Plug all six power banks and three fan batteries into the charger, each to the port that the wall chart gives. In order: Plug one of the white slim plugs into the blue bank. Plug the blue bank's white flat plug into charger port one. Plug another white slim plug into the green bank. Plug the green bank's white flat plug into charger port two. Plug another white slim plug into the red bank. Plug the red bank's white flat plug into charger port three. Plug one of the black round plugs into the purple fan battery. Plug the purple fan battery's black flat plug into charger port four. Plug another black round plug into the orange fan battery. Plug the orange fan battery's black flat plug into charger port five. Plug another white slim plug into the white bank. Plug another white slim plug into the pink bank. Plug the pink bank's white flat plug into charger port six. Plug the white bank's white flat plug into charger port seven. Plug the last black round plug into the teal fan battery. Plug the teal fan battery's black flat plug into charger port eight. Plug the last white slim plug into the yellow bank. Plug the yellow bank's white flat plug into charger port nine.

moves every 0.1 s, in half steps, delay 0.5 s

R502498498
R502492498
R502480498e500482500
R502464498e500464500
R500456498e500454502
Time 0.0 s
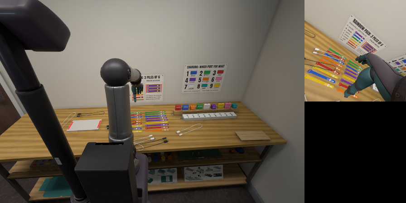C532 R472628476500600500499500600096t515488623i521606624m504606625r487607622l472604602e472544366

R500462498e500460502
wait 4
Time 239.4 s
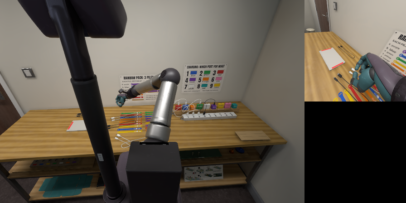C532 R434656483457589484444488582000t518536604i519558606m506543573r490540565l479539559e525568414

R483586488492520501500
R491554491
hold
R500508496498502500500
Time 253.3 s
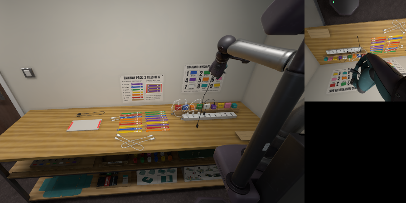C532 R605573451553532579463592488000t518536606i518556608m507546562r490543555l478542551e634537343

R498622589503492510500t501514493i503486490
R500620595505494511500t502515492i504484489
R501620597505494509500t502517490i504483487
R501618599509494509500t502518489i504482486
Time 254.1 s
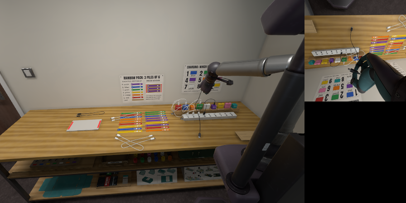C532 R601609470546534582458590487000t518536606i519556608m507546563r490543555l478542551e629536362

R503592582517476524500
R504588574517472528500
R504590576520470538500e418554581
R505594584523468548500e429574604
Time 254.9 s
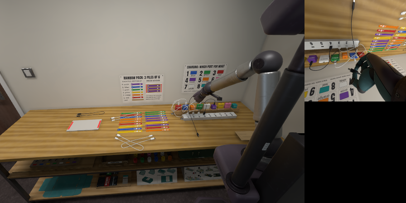C532 R600643501528528592444583492000t518536606i519556608m507546563r490543555l478542551e620544395

R504568576497500583500
R504564572493502581500
R505554562492502571500
R504544550492500557500t502519488i504482488
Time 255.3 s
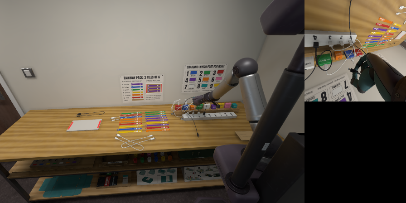C532 R599658515507523597424564490000t518536606i519556608m507546563r490543555l478542551e613557413

R504526532496500537500
R504512516498500520500t502517490i504483489
Rt502513493i503487492m500500499
Rt501509496i502491495
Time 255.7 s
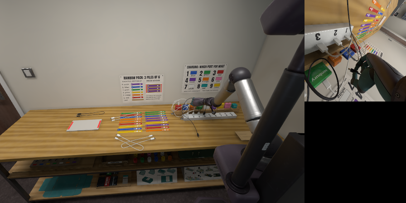C532 R599670527496525597404526489000t518536606i519556608m507546563r490543555l478542551e622574431

hold
hold
Rt501509495
hold
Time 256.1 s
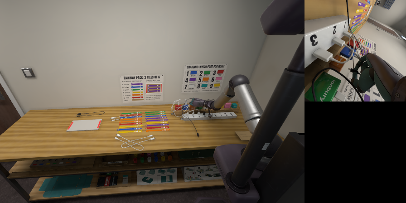C532 R599676534490526596401501489000t518536606i519556608m507546563r490543555l478542551e629586438

R500498500
hold
hold
hold
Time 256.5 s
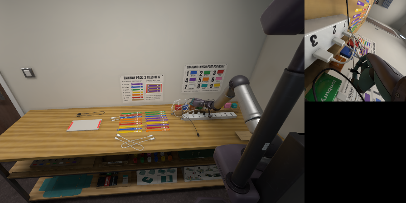C532 R599676534489526596401500489000t518536607i519556608m507546562r490543555l478542551e629586438

hold
hold
hold
hold
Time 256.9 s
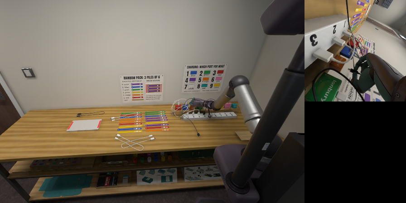C532 R599676534489526596401500489000t518536606i519556608m507545562r490543555l478542551e629587438

hold
hold
hold
R500508500498504502500
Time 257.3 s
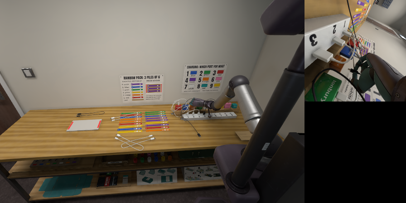C532 R599676534489526596401500489000t518536606i519556608m507545562r490543555l478542551e629587438

R498518500496506504500
R498520500496506504500
R500516500
R500512500
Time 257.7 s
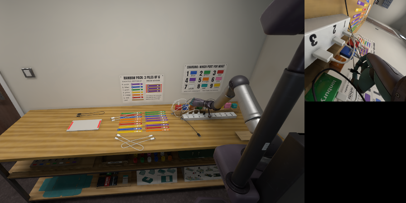C532 R599676534489526596401500489000t518536606i519556608m507545562r490543555l478542551e629587438

hold
R500506498
R500504498
R500504498
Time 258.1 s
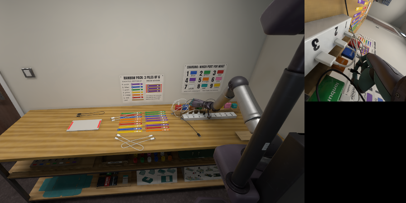C532 R598678535491527596400498491000t518536606i519556608m507546562r490543555l478542551e629588439

R498502498
R500500500
R502500502
R506500499
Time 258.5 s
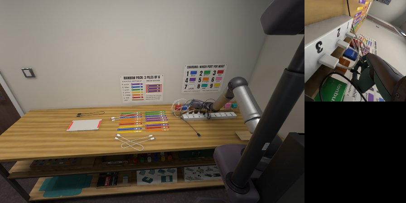C532 R598680535492528596400498492000t518536606i519556608m507546562r490543555l478542551e629589439

R508502497t501510495i501489494m500500501
R505502493t502512494i502488493
R501500494
R500502496t501510495i502490494
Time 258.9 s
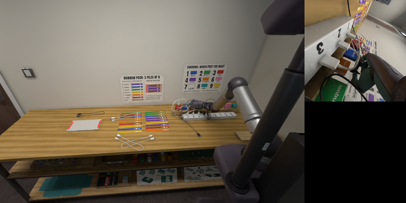C532 R598680535492528596400498492000t517536606i519556608m507546562r490543555l478542551e629590440

R498504500t502512494i503488493
Rt502514492i503486491
Rt502516491i503485490
Rt503518489i504483488
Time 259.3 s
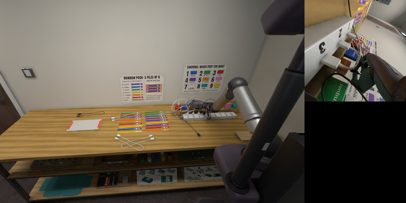C532 R599680535492528596400498492000t517536606i518556608m507545563r490543555l478542551e629590440

Rt503519488i504481487
hold
R500502498
hold
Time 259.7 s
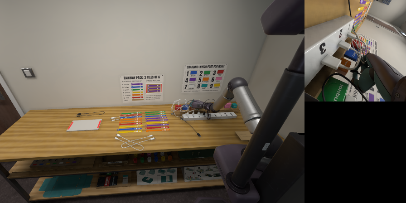C532 R598681535492528596400498492000t517536606i518556608m507545563r490543555l478542551e629590440

R500506498498500504500
R502512498499500508500
R502516498499500510500
R500518498499500510500
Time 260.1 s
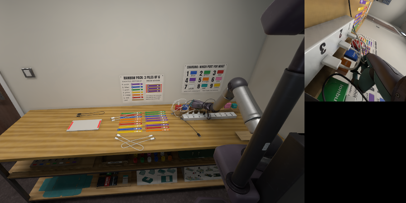C532 R598681535492528596400498492000t517536606i519556608m507546563r490543555l478542551e629590440

R500520498
R500524498499500506500
R500526496
R500528496
R500522498
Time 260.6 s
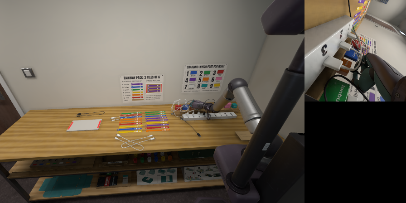C532 R599681535491528596401494492000t516536606i518556609m507546563r490543555l478542551e630592440

R502520498500502498500
R500512498499502492500
R500504498499500488500
R500502498
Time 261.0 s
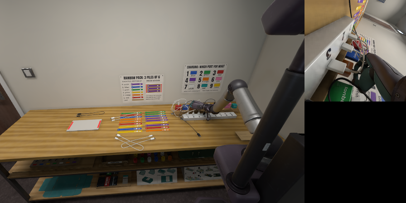C532 R598683535490527596401491492000t515536606i518556609m507546563r490543555l478542551e631594441

hold
R500502496502500496500
R500504496
hold
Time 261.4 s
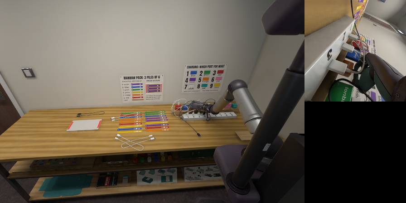C532 R598683535491527596401492493000t514536606i518556609m507546563r490543555l478542551e631594441

hold
R502498498500500500500
hold
hold
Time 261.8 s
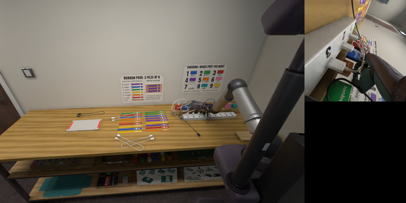C532 R598683535491528596400495492000t515536606i518556608m507546563r490543555l478542551e630593441

hold
R502498498
hold
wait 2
Rt504519488
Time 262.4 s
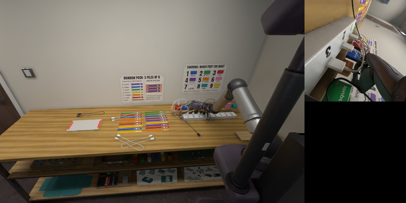C532 R598683535491528596400496492000t516536606i519556608m507546563r490543555l478542551e630592441

Rt503516490i503485489m500499501r500500501l500500501
Rt502506496i501496495m500499505r500497503
Rt501494501i499508499m500500507r500496506l501498504
Rt501491500i498512500m500499510r500498509l501498507
Rt501489501i498512500m500498505
Rt501488502i499511501m500499504
Rt501488502i499510501l500500502
Rt501488503i498510502
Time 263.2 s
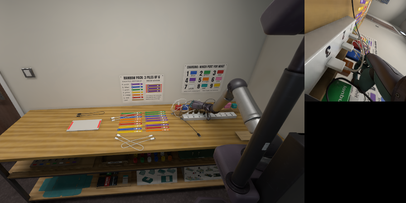C532 R599683535491528596400496492000t517536606i519557608m507544566r490541558l478541552e630592441

Rt501487502i498511502
Rt501486503i498512503
R503504492i498512503
R504504481t501485502
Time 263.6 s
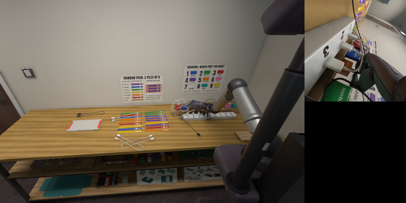C532 R598682535491528596400496492007t516531605i518564606m507543573r490540566l479540558e630592440

R506498463494500499500t501485502i498511503
R506486445485502496500t501485502i498511503
R508470427469502495500t502486501
R501446417455502495500t500502499i500499500
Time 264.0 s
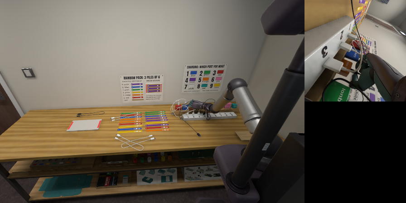C532 R598682535491528596400495492010t517530605i518566606m507543574r490540566l479539559e630592440

R498440414441502494500t499509499i501492499
R497442418431502494500t499510499i501491498
R498448426427504494500
R498454432427504494500
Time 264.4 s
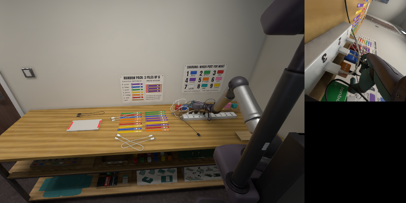C532 R599682529492532594400496493028t518517607i516576609m507543574r490540566l479539559e630588439

R499460438427504494500
R499470440425506496500
R497484440425506496500
R497500440423506496500
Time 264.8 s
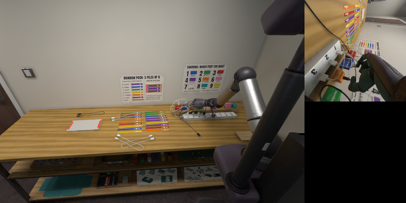C532 R598674516493560580400496494017t517524606i517569608m507543574r490540566l479539559e628571429

R499514440423504496500
R499530440423504496500
R499542440423504496500
R497548440425506498500
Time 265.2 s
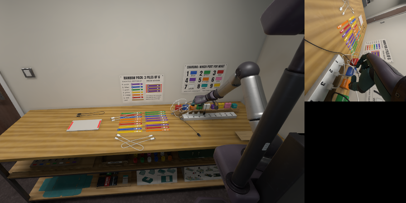C532 R597669505496586550400496497015t517526606i517568608m507543574r490540566l479539559e623562421

R497552440425506498500
R497556440426506500500
R498552444432504502500
R499546452442504502500
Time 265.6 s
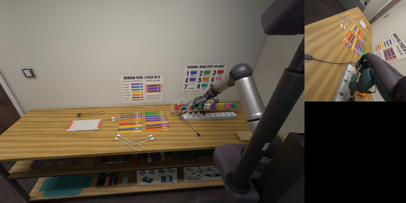C532 R596672494498599512400498501015t517526606i517568608m507543574r490540566l479539559e617565423

R500532466460502500500
R500518480476502501500
hold
hold
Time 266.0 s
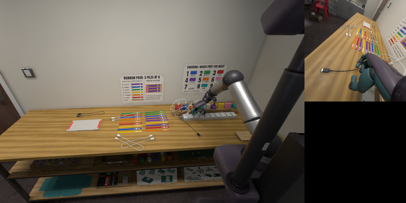C532 R595681483498596471400499505015t517526606i517568608m507543574r490540566l479539559e614576431

hold
hold
hold
hold
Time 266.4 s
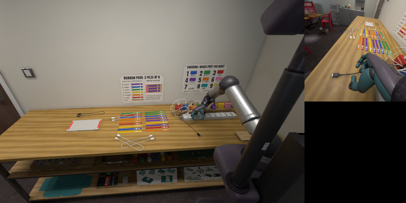C532 R595686477497587451400500506015t517526606i517568608m507543574r490540566l479539559e614586436

hold
R504500496
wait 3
R502500496500498500500
R500508486500492500500
R501518470500484500500
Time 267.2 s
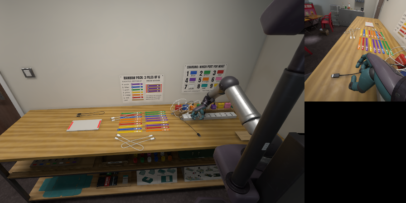C532 R595686477497587450400500506015t517526606i517568608m507543574r490540566l479539559e614587437

R498534450500472500500
R499544434500462500500
R498552424500456500500
R497556422500456500500
R498564430500460500500e476526505
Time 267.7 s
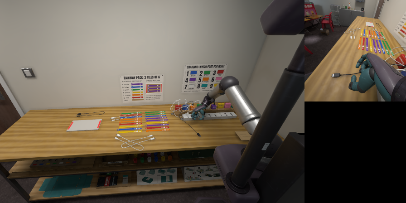C532 R595686476498587450400500505015t517526606i517568608m507543574r490540566l479539559e614587437

R500572442500468500500e481536508
R502570462500478500500
R502562478
R501540490
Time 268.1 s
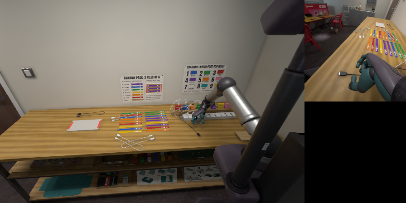C532 R595693468507586450401500487015t517526606i517568608m507543574r490540566l479539559e610589437

hold
hold
R502504498t499499500i500499500
Rt500503499i501496499m500500498r500500499l500500499
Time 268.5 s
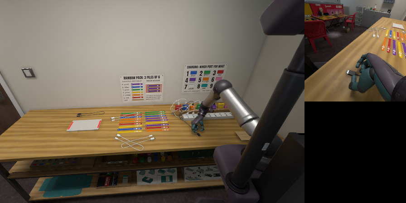C532 R595704458516586452405500469015t517526606i517568608m507543574r490540566l479539559e607594438

Rt500507498i501492497m500500497r500500497l500500497
R504500500502500502500t500509498i501491497m500500497l501500497
R508478503511502505500t499506499i500497499m500500497r500500497
R515454512523502510500t499501501i500500501m500500497r500500497l501501498
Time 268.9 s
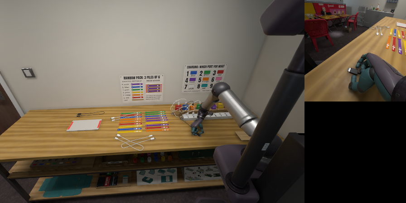C532 R595708457517586453406500467015t518525606i517568607m507543574r490540566l479539559e606597439

R529424527540506514500t499496502i499503503m500500497l500500498
R543408540554506518500i499503502r500501498l500501499
R556404552562508519500t500495501i499505501m500500501r500501501l500500501
R563410559567510521500i499504500m499500506r500500505l500499504
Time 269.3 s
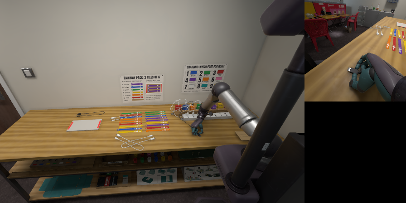C532 R595709457517587453406500466006t518531604i518561605m507543571r490540563l479539557e606597439

R566420565566510519500l500499504
R550444549550508513500r500499503l500499503
Rr500500502
R513486511512502503500
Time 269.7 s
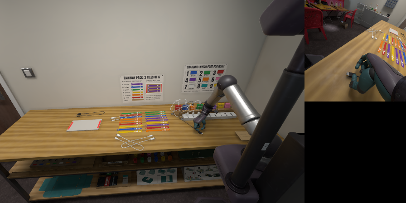C532 R599698463508596473405500469010t517528606i518564608m507543568r490541560l479540555e610584434

hold
hold
R502498498
hold
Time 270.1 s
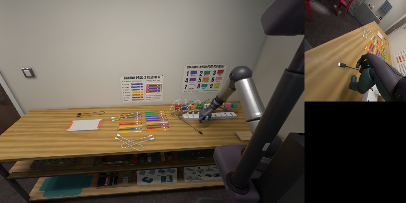C532 R608687473499600505403500474014t517526606i517568608m506543574r490540565l479539559e620569426

R497506494492496497500
R491514489481490494500
R482528480467482490500
R475540473452476483500
R468550467443472478500
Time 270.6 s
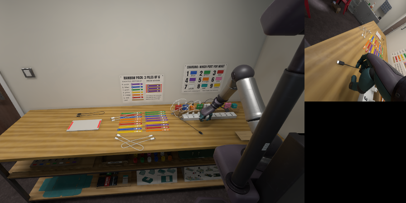C532 R609686474498600508403500474014t517526606i517568608m506543574r490540566l479539559e621567425

R466556466439470475500
R468566465443470472500
R470576469451474475500
R479576476466480480500
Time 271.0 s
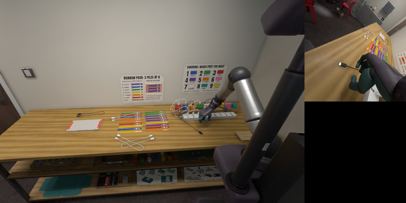C532 R607688472501600497405500469014t517526606i517568608m506543574r490540566l479539559e619571427

R488570485479488488500
R495550491
hold
hold
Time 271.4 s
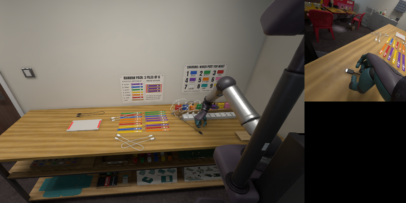C532 R602698466517593467411500453014t517526606i517568608m506543574r490540566l479539559e610587436

hold
hold
Rt500505500i501495500
hold
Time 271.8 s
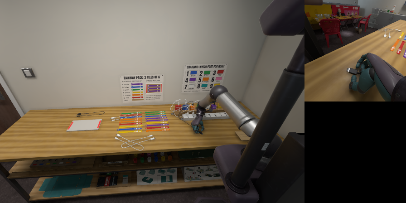C532 R600708463526586457415500448014t517526606i517568608m506543574r490540566l479539559e605603440

hold
Ri500495500
hold
Rt499502500i500496500
Rt499501500i500499500
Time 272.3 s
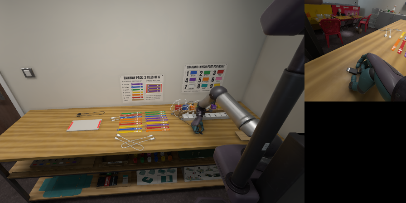C532 R600708463526586457415500447014t518526606i517567607m506543574r490540566l479539559e604604440

Rt500506497i501493497m500500499r500500498l500500499
Rt501513494i503487493m501500497r500500497l501500497
Rt502517491i504483490
R504498498m500500497r500500497l501501497
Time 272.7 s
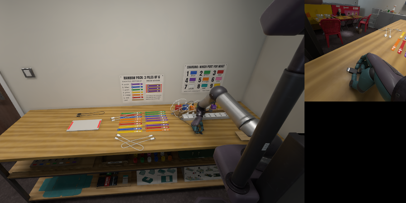C532 R600708463526586457415500447006t518531606i518561608m506543574r490540566l479539559e604604440

R504492498t501518491i502482489m500500497r500500497
R504482502504500502500m500500497l500500498
R511464507513502507500t500516492i503484491m500500497r500500497l500500498
R518446514526506515500t500511494i501488493m500500497l500500498e528420483
R531426525541510524500t500508496i500491495m500500497r499500497l500501498
